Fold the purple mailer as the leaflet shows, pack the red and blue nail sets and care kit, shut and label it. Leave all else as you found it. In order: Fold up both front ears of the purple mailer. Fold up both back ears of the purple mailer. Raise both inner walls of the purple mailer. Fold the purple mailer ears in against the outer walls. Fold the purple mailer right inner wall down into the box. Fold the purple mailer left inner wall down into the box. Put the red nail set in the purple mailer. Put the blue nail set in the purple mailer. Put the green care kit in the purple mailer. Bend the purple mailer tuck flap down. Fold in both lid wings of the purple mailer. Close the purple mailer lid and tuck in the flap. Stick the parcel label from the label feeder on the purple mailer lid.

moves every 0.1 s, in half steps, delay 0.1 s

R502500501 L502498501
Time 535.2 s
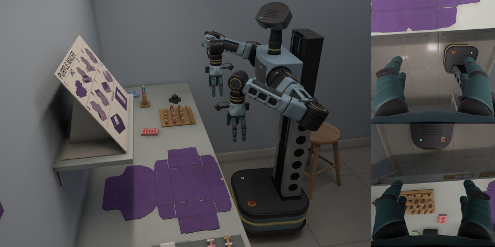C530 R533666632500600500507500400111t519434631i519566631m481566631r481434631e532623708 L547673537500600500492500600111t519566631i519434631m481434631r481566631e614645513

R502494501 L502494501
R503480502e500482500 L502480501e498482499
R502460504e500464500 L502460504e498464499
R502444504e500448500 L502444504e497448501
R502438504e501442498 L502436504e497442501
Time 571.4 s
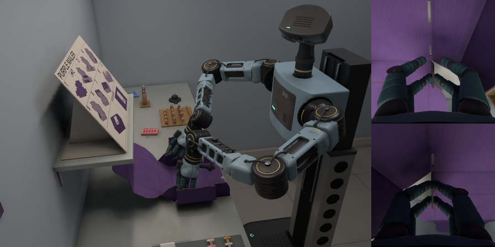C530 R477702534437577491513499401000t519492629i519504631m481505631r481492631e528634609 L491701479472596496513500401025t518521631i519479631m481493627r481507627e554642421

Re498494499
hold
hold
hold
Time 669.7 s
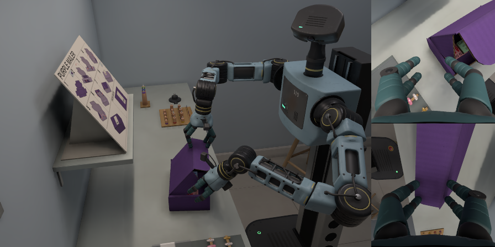C530 R506670511486599498402486484049t519467631i519533631m481532631r481468631e531627586 L503684456446578532560509579045t519529632i519468631m481468631r481532631e600655407

Ri500498499 L372542550475602505500
Rr500501500 L385544585476584508500t500503500
L404538619472556506500
L425528640467528503500
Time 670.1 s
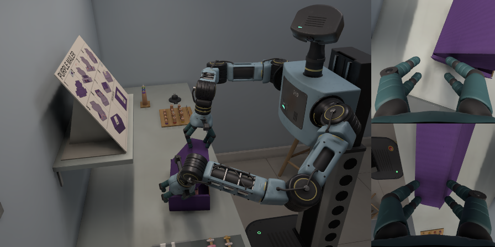C530 R506670511486599498402486484049t519467631i519533631m481532631r481467631e531627586 L481690462470583546594517530047t519531631i519468631m481468631r481532631e573656424

L444522648466508501500
Ri500499500 L464518636469498499500
L480516611482496495500t500502500
L494516587491498492500
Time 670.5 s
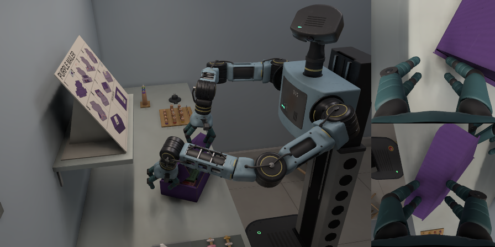C530 R506670511486599498402486484048t519467631i519532631m481532631r481467631e531627586 L470694484475590535597521515047t519531631i519468631m481468631r481532631e558651444

L508518568498498489500
Ri500500501r500501501 L517518551499498490500
Ri500501501 L515512531500498493500
hold
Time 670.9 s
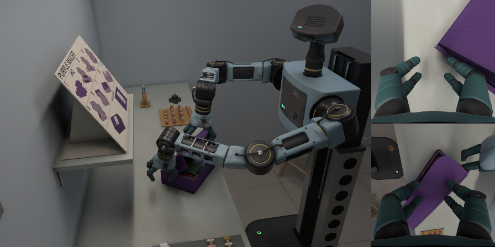C530 R506670511486599498402486484047t519467631i519531631m481532631r481468631e531627586 L470697496480593532598516515047t519532631i519468631m481468631r481532631e554649454

Rr500501500 L505508508498500499500
hold
Lt500503501
L503504502t500497501i500505500m500505500r500496500
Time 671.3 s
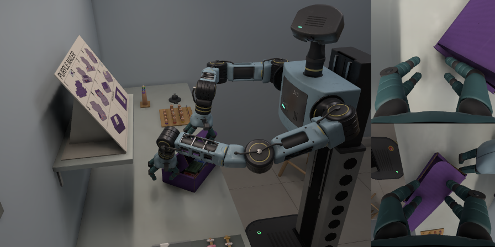C530 R506670511486599498402486484048t519467631i519532631m481532631r481468632e531627586 L471697498482593533598513515046t519530631i519468631m481468631r481532631e553649456

L500494493t500496500i500511500m500511500r500489500
L497480479496500502500t500495500
Rr500501499 L505462448495506508500t500495500i500505500m500506500r500495500
L520450418493512514500t500495500i500504500m500504500r500497500e524500415
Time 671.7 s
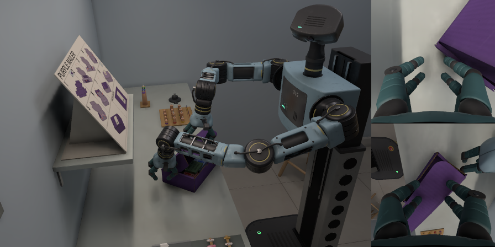C530 R506670511487599498402486484048t519467631i519532631m481532631r481468632e531627586 L470695496482593532598514515033t519526631i519477631m481476631r481523631e553649455

L550456401491520525500t500498500i500501500m500501500r500500501
L579468404489524531500t500496499i500508498m500508498r500492498
L611488424489526536500t500498500i500501500m500501500r500499500
Rm500500501 L634502449489526538500t500496499i500507498m500507498r500494498
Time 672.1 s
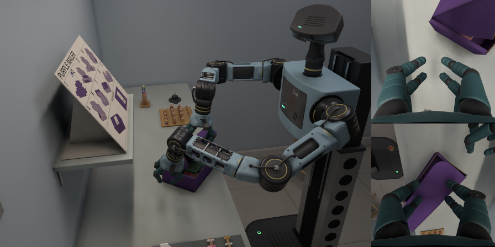C530 R506670511486599498402486484048t519467631i519532631m481532631r481469631e531626586 L478688480471591530595530503025t519522631i519480631m481481631r481520631e561652437

Rr500499501 L645514480489530543500t500500501i500498501m500498501r500502501
L647520510488532547500
Rm500499500 L635526550490532544500m500496501
Rr500499500 L620530583491530539500
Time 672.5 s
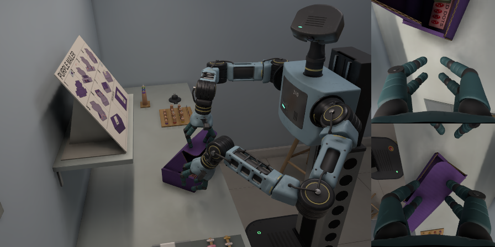C530 R506670511486599498402486484048t519467631i519532631m481533631r481469631e531626586 L501690476452583529583553485024t519521631i519481631m481481631r481520631e584657416

Rr500499500 L602530607493528533500
L591528617492524531500
Rr500499500 L573524615494520524500
L554518611494514517500e478552548
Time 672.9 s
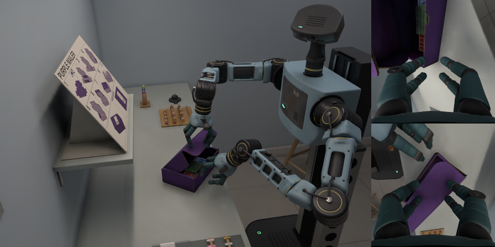C530 R506670511486599498402486484048t519467631i519532631m481532631r481468631e531626586 L518695493441574533567568470025t519521631i519480631m481479631r481520631e594662413

L523512603495510508500
Rr500499500 L495508595496506499500
L477512576494502491500
Rm500499500 L471516555494500487500
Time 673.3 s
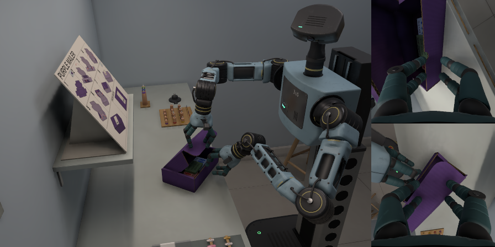C530 R506670511486599498402486484048t519467631i519532631m481532631r481468631e531626586 L521698510440572534562569464025t519521631i519480631m481479631r481520631e589671423

L476520532493500486500
L484522518493500486500
L490518508493500488500
L495514504
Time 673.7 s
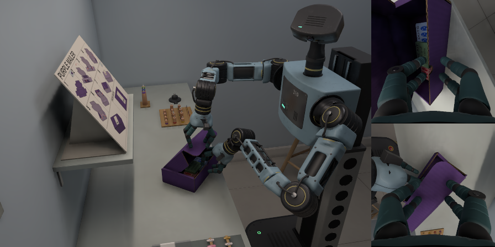C530 R506670511486599498402486484048t519467631i519532631m481532631r481468631e531626586 L517701516446578531568562462025t519521631i519480631m481479631r481520631e581673432

hold
hold
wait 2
Lt500494500i500505500m500506500r500495500
hold
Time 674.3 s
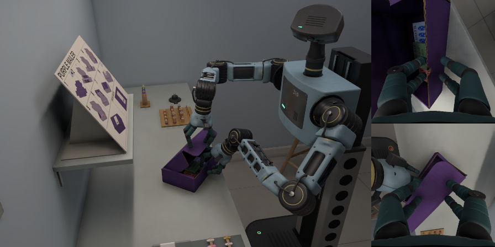C530 R506670511486599498402486484048t519467631i519532631m481532631r481468631e531626586 L516703516447580530569560461025t519521631i519480631m481479631r481520631e580673433

Lt500494500i500506500r500495500
Lt500494500i500506500m500506500r500495500
Lt500494500i500505500m500506500r500495500
Lt500494500i500505500m500506500r500495500
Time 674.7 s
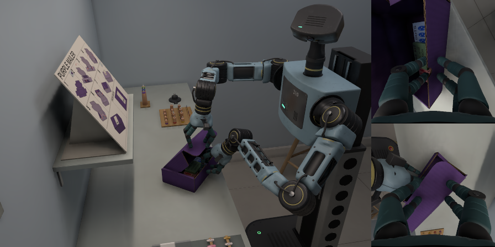C530 R506670511486599498402486484048t519467631i519532631m481532631r481468631e531626586 L516703516447580530569560461013t519514631i519485631m481485631r481515631e580673433

Lt500494500i500506500m500506500r500495500
Li500501500m500501500r500495500
Lt500499499r500495500
Lt500495498i500506497m500506497r500496498
Rm500499499 Lt500492496i500514494m500514494r500491495
Lt500488494i500519491m500519491r500485492
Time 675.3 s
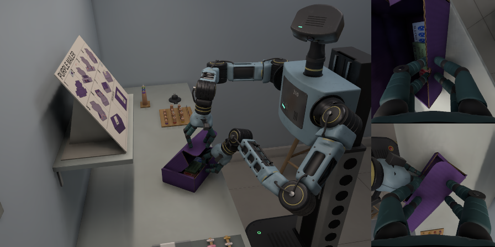C530 R506670511486599498402486484048t519467631i519532631m481532631r481468631e531626586 L516703516448580530569560461004t519509632i519488632m481489632r481509632e580673433

Rr500501500 Lt500488494i500519491r500485492
Rr500501500 Li500517492
Lt500489495
hold
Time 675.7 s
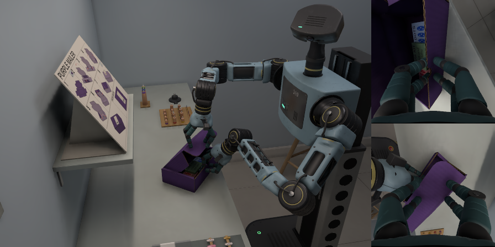C530 R506670511486599498402486484048t519467631i519532631m481532630r481467631e531626586 L516703516448580530570560461001t519507631i519490631m481491631r481508630e579673433

Rm500500501
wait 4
L503496502500496500500
L504498501500490500500
L504498501499482502500
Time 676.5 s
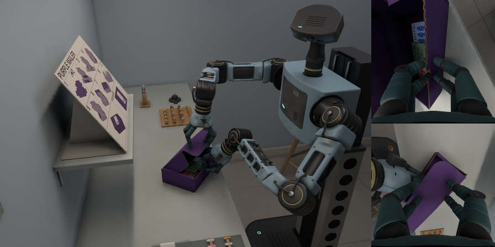C530 R506670511486599498402486484048t519467631i519532631m481532631r481468631e531626586 L516703516448580529570560461001t519507631i519491631m481491631r481508630e579673433

L504498498501476503500
L505496496501470503500
L506498494502464501500
L506498494502460501500r500490495
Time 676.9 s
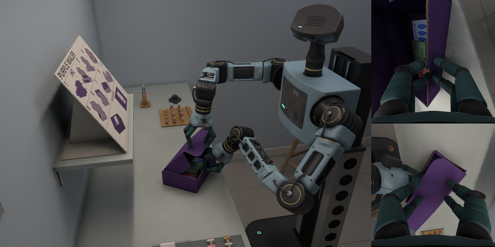C530 R506670511486599497402486484048t519467631i519532631m481532631r481468631e531626586 L517703516444580521575560471000t519508631i519491631m481490631r481506629e579675436

Ri500501500 L506498494500458500500m500518491r500492496
L506498494499456502500m500519491r500494498
L505498496499458502500
L505498496501458503500m500520490r500497499
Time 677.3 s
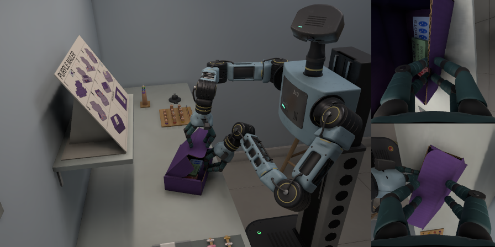C530 R506670511486599497402486484048t519467631i519532631m481532631r481468631e531626586 L517703514441580507580559489000t519508631i519492631m481489632r481503628e579678442

L505498496501462503500e493508533
L505498496501468503500
Rr500499500 L504498498499474502500
L504498498500480500500
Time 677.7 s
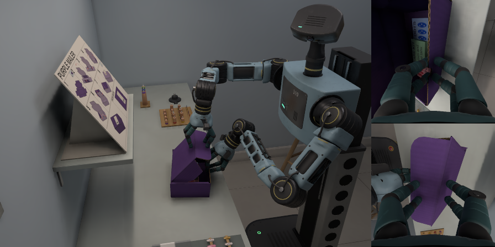C530 R506670511486599498402486484048t519467631i519532631m481532631r481468631e531627586 L518703513440580495580560506000t519508631i519492631m481490632r481504628e578680448

hold
L503498499502494501500
hold
hold
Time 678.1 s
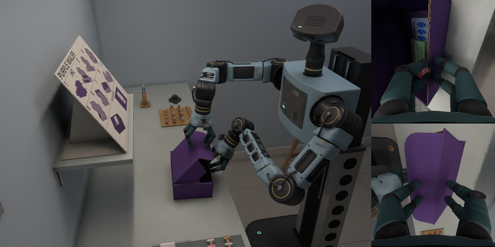C530 R506670511487599498402486484048t519467631i519532631m481532631r481467631e531626586 L518703513441580491579560512000t519508631i519492631m481490632r481504628e578681450

Rr500501500
hold
Lt500491496i500512494m500516492r500497499
Lt500497499i500505498m500506498r500499500
Lt500501500i500499500m500499500r500501500
Lt500503500i500497500m500497500r500503500
Rr500501501 Lt500505499i500496499m500495499r500505500
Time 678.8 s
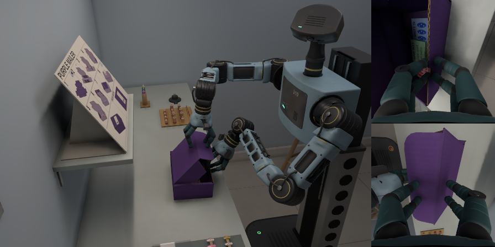C530 R506670511486599498402486484048t519467631i519532631m481532631r481468631e531626586 L518703513441580491579560512002t519509631i519491631m481489632r481505628e578681451

Lt500516499i500485499m500486498r500519502
Lt500523500i500474499m500477498r500526503
Lt500518500i500479500m500482499r500521502
Li500489500m500490500r500513501
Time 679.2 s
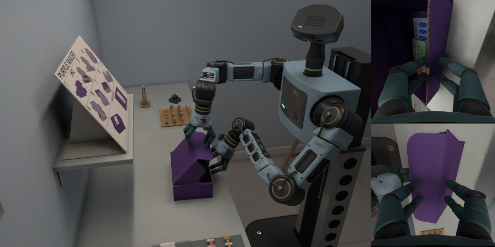C530 R506670511486599498402486484048t519467631i519532631m481532631r481468632e531626586 L518703513441580491579560512028t519523631i519478631m481477631r481518630e578681450

Lt500502500m500498500
L502498501
Rr500500499 Lm500501500
L502496501499500502500r500501500
L507486500498500506500
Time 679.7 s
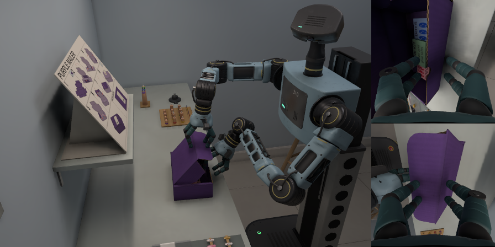C530 R506670511486599498402486484048t519467631i519532631m481532631r481468631e531626586 L518703513441580491579560512048t519532631i519467631m481467631r481531631e578681450

L516476501498500513500
L534472491
L550474478
Rr500499500 L561480454499500497500
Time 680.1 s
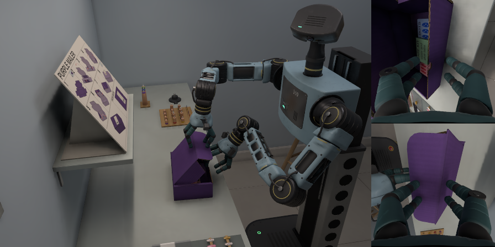C530 R506670511486599497402486484048t519467631i519532631m481532631r481468631e531627586 L521699513436576490576564512048t519532631i519467631m481468631r481531631e578681450

L563486429501500491500
L548488400514506478500e559484395
L529486378530512469500e580462363
L511480366540518464500
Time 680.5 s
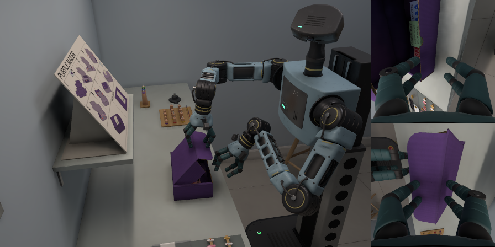C530 R506670511486599497402486484048t519467631i519532631m481532631r481468631e531627586 L530697500442581495580558513048t519532631i519467631m481468631r481532631e585681439

Rr500499501 L500474361543520463500
L482468362542520465500
L465462367540516469500
L435456376534510477500
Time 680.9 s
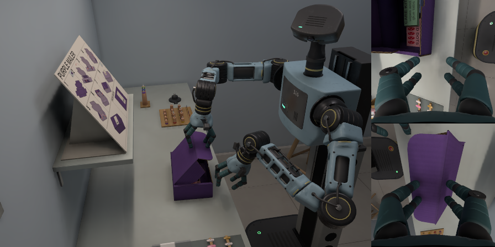C530 R506670511486599498402486484048t519467631i519532631m481532631r481468631e531627586 L530693477462590522592536514048t519532631i519467631m481468631r481532631e601669415

L409456391527506484500
L386462411519504489500
L370472432515504491500
L359484463510502495500
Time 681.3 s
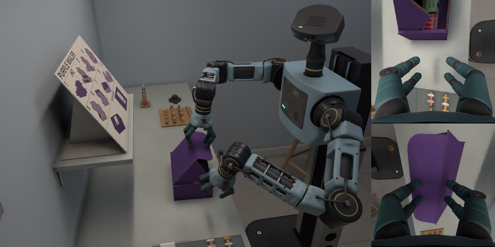C530 R506670511486599498402486484048t519467631i519532631m481532631r481468631e531627586 L514687459472588538596524515048t519532631i519467631m481468631r481532631e599662411

L352496489506502499500
L350504517503500502500
Rr500501500 L354508541499500504500
Rr500501499 L371512573492498505500
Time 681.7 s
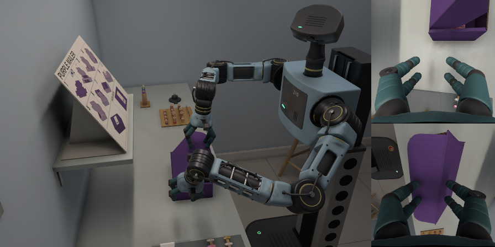C530 R506670511486599498402486484048t519467631i519532631m481532631r481467632e531626586 L489686456475586544597521515048t519532631i519467631m481468631r481532631e579660421

L391516601483496504500
L421518621479496503500
L446518623477494502500
L468514601482496502500
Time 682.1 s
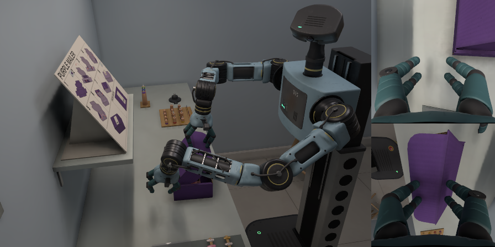C530 R506670511486599498402486484048t519467631i519532631m481532631r481468631e531626586 L471689472474589537596522515048t519532631i519467631m481468631r481532631e561654438

L483508570486496503500
L494504539
hold
Rr500500501
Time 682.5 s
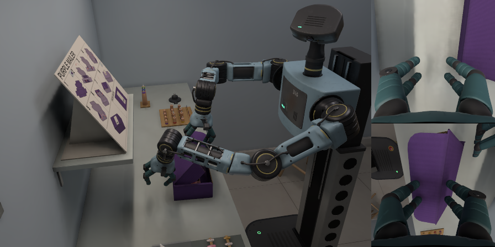C530 R506670511486599498402486484048t519467631i519532631m481532631r481468630e531626586 L467691483472591530596524515048t519532631i519467631m481468631r481532631e557652448

hold
hold
L501512532499504497500
L498524561501508496500
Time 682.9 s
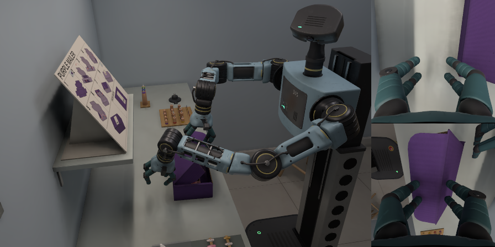C530 R506670511486599498402486484048t519467631i519532631m481532631r481468631e531626586 L467691483472591530596524515048t519532631i519467631m481468631r481532631e557652448

L497532582501512496500
R501502503501502503500 L501530579501512496500
R504510505498508513500 L505522563501510496500
R507520507498512525500 L509512544
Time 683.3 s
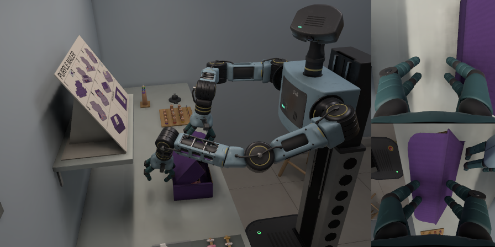C530 R506671511486599498402486485048t519467631i519532631m481532631r481468631e531626586 L467696496477592532597521509048t519532631i519467631m481468631r481532631e554651457

R509530508497512527500 L515506529499502497500
R508534505496510521500r500499500 L517502521
R506536502 L514500512
R503538499 L508500505501500498500
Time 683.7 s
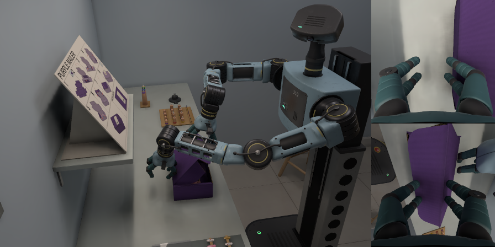C530 R507675512472596498404472492048t519467631i519532631m481532631r481468631e531628589 L469697501479592532598520508048t519532631i519467631m481468631r481532631e554651461

R500538500t500501500
R500538500500500500500
R499538502i500499500 Lr500503500
R500540500499500504500
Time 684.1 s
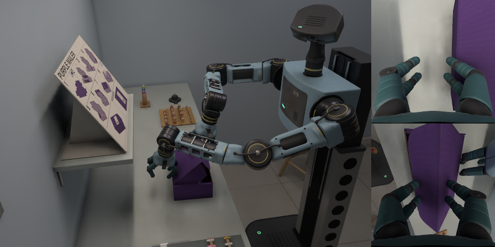C530 R507681512471596498405471492050t519467631i519533631m481533631r481467631e531631590 L469697501480592533598519507048t519532631i519467631m481468631r481530631e554651461

R500540500498500513500t500502500 Lr500504501
R500542500499500521500r500502500
R506542502499500528500t500504500r500503500e501510506
R509540501498500529500 Lr500504501
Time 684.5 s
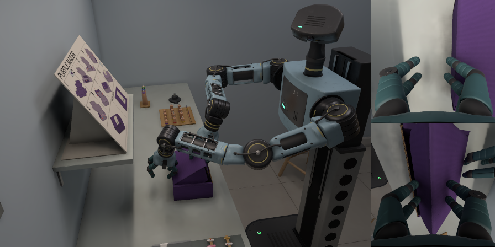C530 R507688512464593497407463492050t519466631i519533631m481533631r481466631e532634590 L469697501480592533598519507048t519532631i519467631m481468631r481531631e554651461

R509526501497500522500t500504499r500504499 Lr500505500
Rt500504499
R500506500499500504500t500504499i500498500m500498499r500504499 Lr500505500
hold
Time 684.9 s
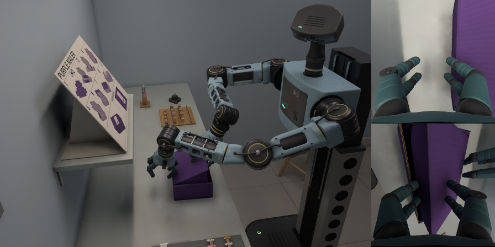C530 R508691513453588496412452493050t519467631i519533631m481533631r481467631e532635590 L469697501480592533598519507048t519532631i519467631m481468631r481531631e554651461

Rt500504500r500504500
Ri500497500m500497500
R500500500501500491500 Lr500505500
R501494498502500475500
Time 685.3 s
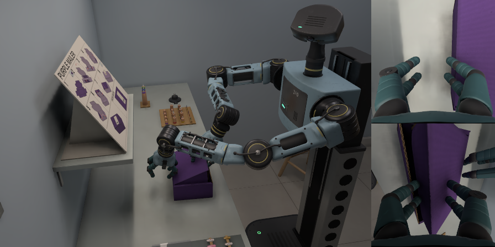C530 R508692513452588496413452493049t519468631i519533631m481533631r481468631e532635590 L469697501480592533598519507048t519532631i519467631m481468631r481531631e554651461

R503492499503500462500 Lr500506500
R503494499504500453500i500496500
R506500499504500450500m500496500 Lr500506501
R506508499505500448500
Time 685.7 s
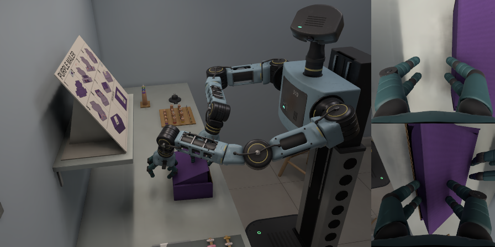C530 R509691513471596498405471492049t519468631i519533631m481533631r481468631e532635590 L469697501480592533598519507048t519532631i519467631m481468631r481532631e554651461

R507518500503500454500t500503499m500495500
R510526499502500463500i500496499
R510528499500500474500 Lr500504500
R507528500t500501500i500495500r500501500 Lr500503500
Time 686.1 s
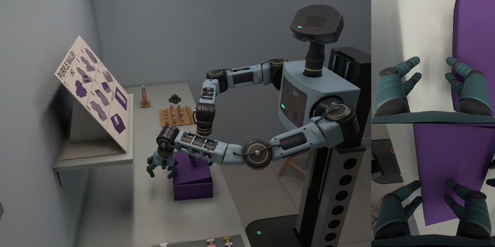C530 R510694513495600500400495492046t519470631i519532631m481532631r481470631e532637587 L469697501480592533598519507048t519532631i519467631m481468631r481534632e554651461

R504520501t500499500i500497500r500499500
R504512501t500498500i500501500r500498500
R504506501501498498500t500497500i500503500 Lr500501500
hold
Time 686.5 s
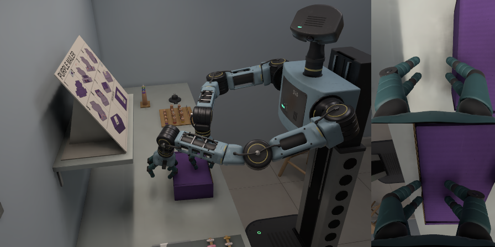C530 R510697513499600500400499492043t519469630i519529631m481532631r481469631e532640586 L469697501480592533598519508048t519532631i519467631m481468631r481534631e554652461

Rr500499500 Lr500501500
Lr500500499
R504496501t500504500i500496500m500494500r500504500 L503498499r500499500
R507474500m500495500 L497482493
R506450506500500500500t500505500e497476508 L495464482
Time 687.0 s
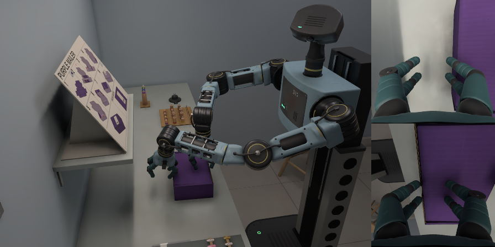C530 R511697513499600500400499491044t519469631i519530631m481529631r481470631e532640586 L469698501480592533598519508048t519532631i519467631m481468631r481533631e554652461

R491440532500502512500t500505500i500492499m500492499r500508499e497466534 L508444462498498496500r500499500
R469448566499502523500t500501500i500499500m500499500r500501500e503466569 L530434443495498492500
R447466599499504531500t500505499i500492498m500492498r500509498e512476596 L561434425490498489500r500499500
R431478620498504532500t500499501i500502501m500503501r500498501e522484610 L585438414490500486500
